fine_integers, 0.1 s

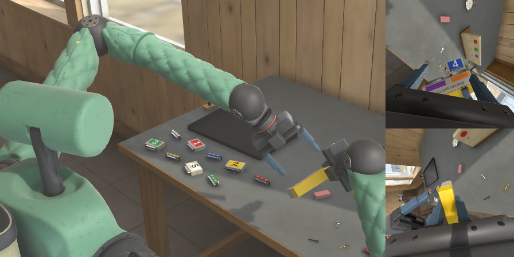R 696 -195 215, 41 68 -61, 0 -67 -74, 25. L 694 -98 211, 41 -44 -80, 57 -56 60, 96. Camera -425 -946 1080, 59 65 -48, 71 -70 -7
69639,-19506,21516,-22633,2182,-4819,2543,69373,-9763,21069,23270,9592,2930,9595

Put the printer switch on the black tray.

69903,-18976,21459,-22530,2222,-4244,0,67918,-9003,21483,23506,7916,4332,9595
